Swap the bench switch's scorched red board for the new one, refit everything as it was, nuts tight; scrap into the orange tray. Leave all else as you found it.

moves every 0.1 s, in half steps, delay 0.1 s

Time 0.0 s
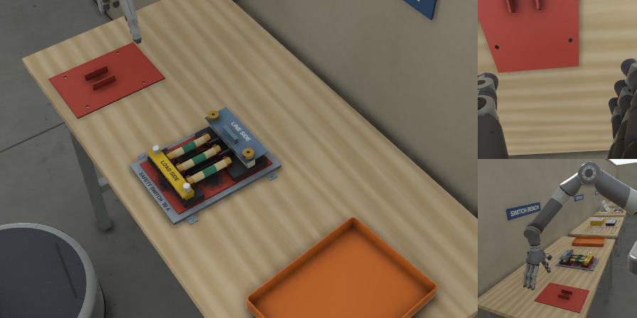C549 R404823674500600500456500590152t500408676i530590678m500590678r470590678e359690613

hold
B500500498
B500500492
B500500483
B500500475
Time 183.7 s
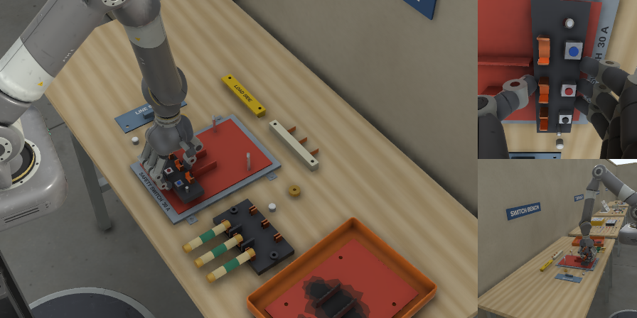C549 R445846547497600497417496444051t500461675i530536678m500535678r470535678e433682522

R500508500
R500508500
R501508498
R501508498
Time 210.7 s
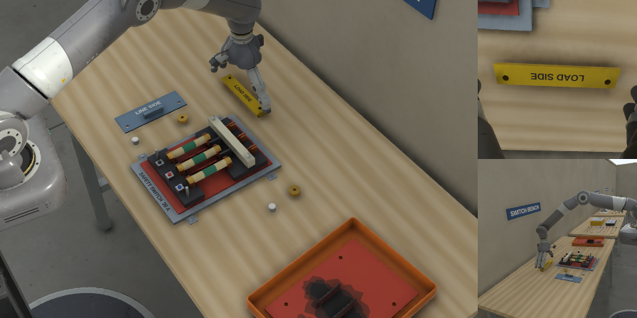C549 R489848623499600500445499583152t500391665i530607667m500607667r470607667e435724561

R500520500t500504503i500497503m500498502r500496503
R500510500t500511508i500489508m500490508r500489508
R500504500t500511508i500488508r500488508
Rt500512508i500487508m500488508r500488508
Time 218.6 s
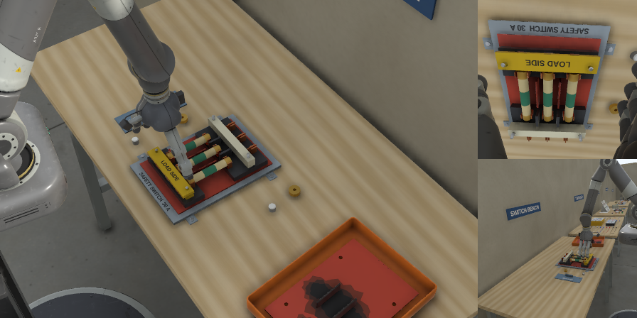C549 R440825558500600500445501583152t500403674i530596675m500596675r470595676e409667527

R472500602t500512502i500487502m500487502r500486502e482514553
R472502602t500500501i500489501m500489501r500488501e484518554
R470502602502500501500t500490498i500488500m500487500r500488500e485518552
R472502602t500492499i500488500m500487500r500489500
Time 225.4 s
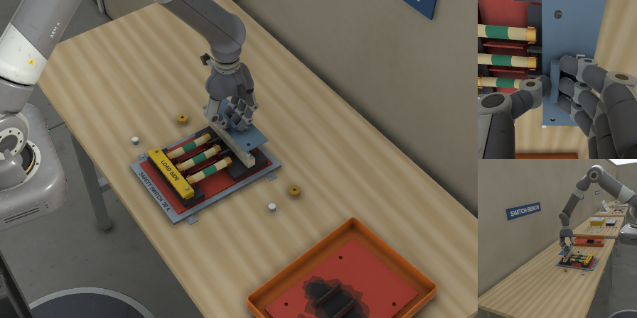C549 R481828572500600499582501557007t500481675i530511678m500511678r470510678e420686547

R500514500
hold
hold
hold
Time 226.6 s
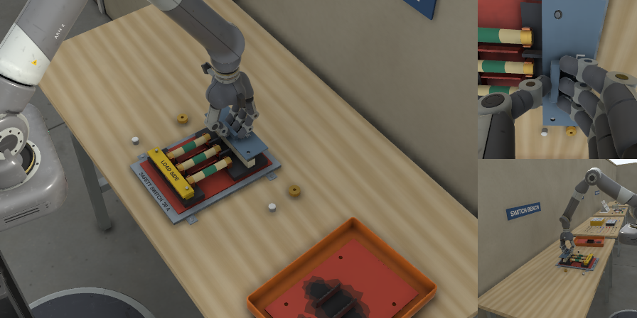C549 R481833572501600500583499556007t500481675i530511678m500511678r470510678e421688549

R500508500
R500508500
R500510500
R500510500
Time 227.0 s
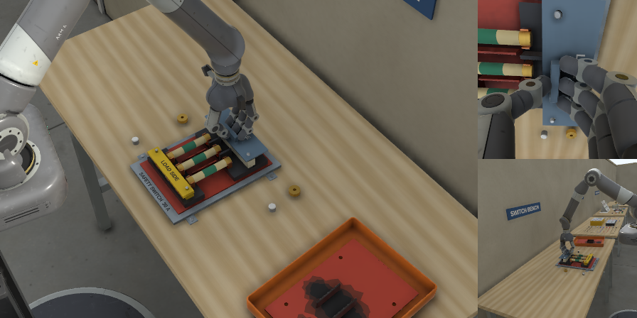C549 R481835572501600500583499556007t500481675i530511678m500511678r470510678e422689549

R500506500
hold
R500500500
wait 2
Rt500509497i500495498m500495498r500494498
Rt500501500i500499500m500499500r500499500
R500498500t500499500i500501500m500501500r500501500
Rt500498500i500503500m500503500r500503500
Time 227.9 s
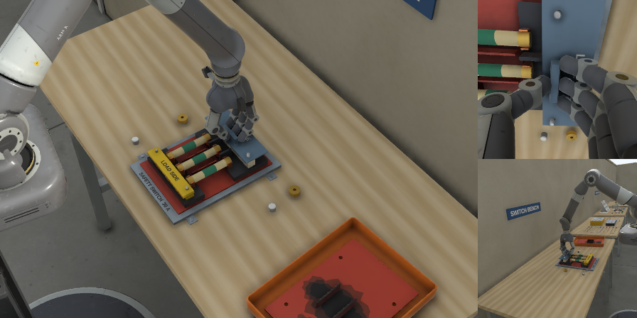C549 R481836572501600500583499556008t500480676i530511678m500511678r470510678e422690550

Rt500497500i500504500m500504500r500504500
Rt500493500i500510500m500511500r500511500
Rt500493500i500510500r500511500
Rt500496500
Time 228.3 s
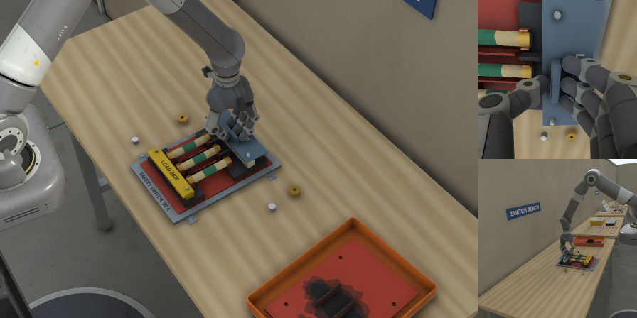C549 R481836572501600500583499556020t500475676i530518678m500518678r470517678e422690549

Rt500501500
R500498500t500502500
R500488500
R498476499
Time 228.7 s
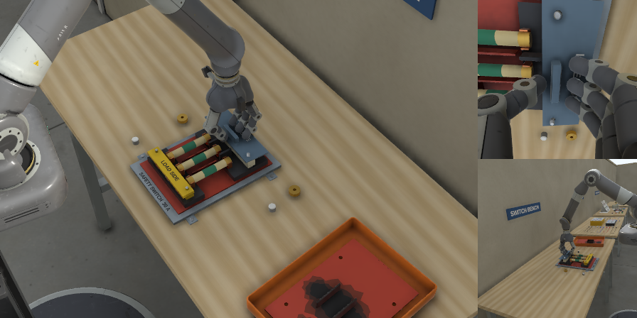C549 R481835572501600500583499556026t500474676i530523678m500523678r470523678e422689549

R496456501
R491442508500496500500t500496500i500504500m500504500r500504500
R478446520500490500500t500493500i500507500m500507500r500507500
R461460533499484502500
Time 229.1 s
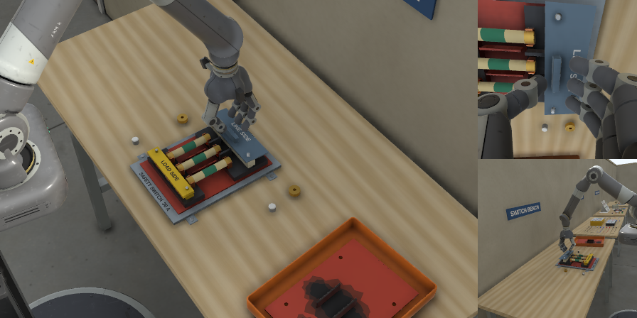C549 R479824574501600501581499559031t500472676i530526678m500526678r470526678e416682547

R446482547499478502500
R435502556500472500500
R431512561500470500500
R428514564499470502500
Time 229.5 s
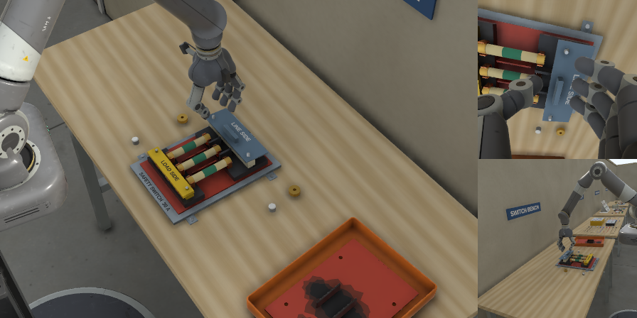C549 R467822584501600501569499572039t500468676i530530678m500530678r470530678e409680549

R428516562497470501500
R429520560500470500500
R440532552500474500500
R455548540500480500500
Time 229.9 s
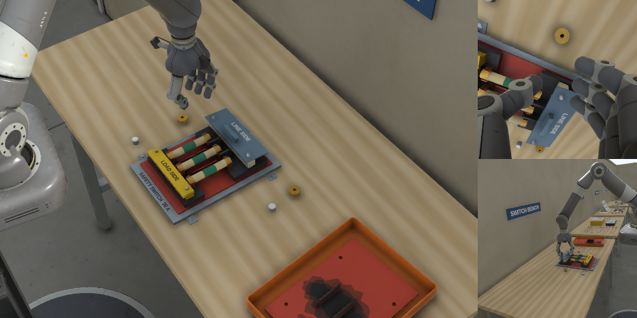C549 R451826597501600500551500586039t500468676i530530678m500530678r470530678e404682555

R473562525499488502500e505538535
R485564512502494501500e512540532
R495550503502498501500
R500528500
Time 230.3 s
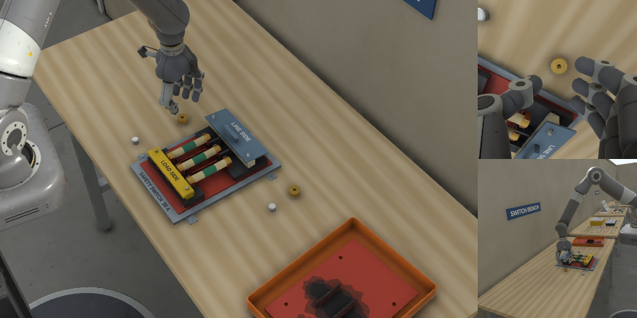C549 R446840602500600499544500590039t500468676i530530678m500530678r470530678e406690562

R503512499
hold
hold
hold
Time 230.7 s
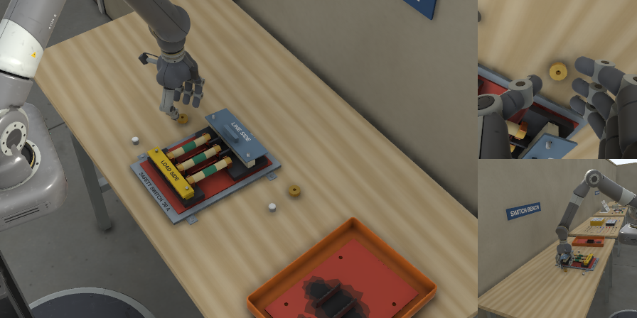C549 R446842602500600500544500590039t500468676i530530678m500530678r470530678e407691563

R500510500
R500522500
R500534500
R500536500
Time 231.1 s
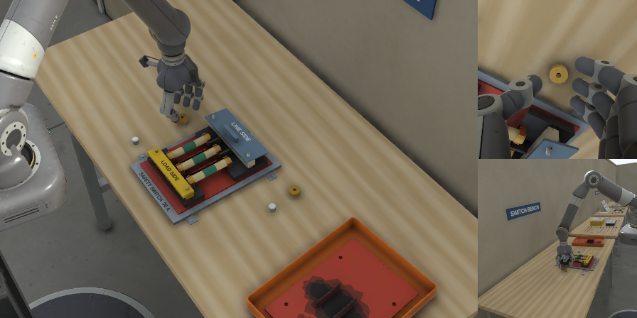C549 R446848602500600500544500590039t500468676i530530678m500530678r470530678e408694564

R500530500
R500520500t500505500i500496500m500495500r500496500
R498512499t500511500i500489500m500489500r500489500
R500504500t500503499i500499500m500498499r500499500
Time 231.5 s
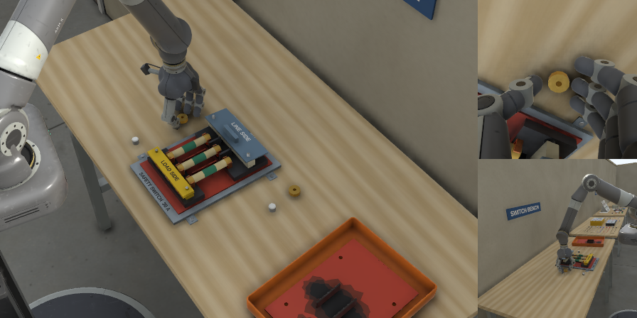C549 R446852602500600500544500590028t500473676i530525678m500524679r470525678e410698566

Rt500503500i500498500m500499500r500498500
R500502500t500501500i500499500m500499500r500499500
Rt500506499i500496500m500495500r500496500
Rt500509498i500495499m500494499r500494499
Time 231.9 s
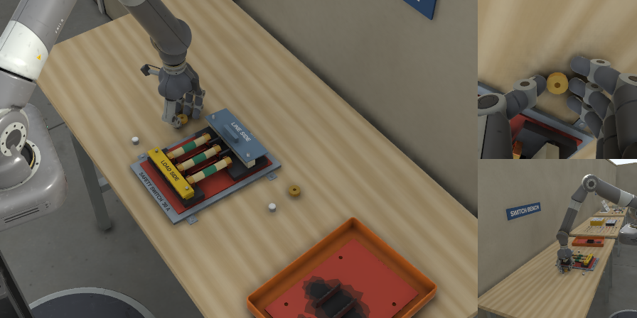C549 R446852602500600500544500590026t500475676i530523678m500524679r470523678e410698566

Rt500510497i500495499m500493498
Rr500496499
Rt500508497i500497499m500491497r500497499
Rm500490497
